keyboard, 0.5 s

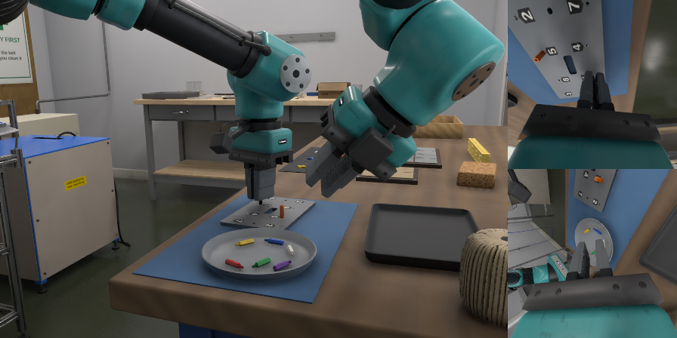R 81 128 520, -61 73 31, 79 61 11, 14. L 7 194 698, 0 100 0, -71 0 71, 5. Camera 224, 0 22 98, 100 2 0

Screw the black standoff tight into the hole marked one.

L> e4 x1
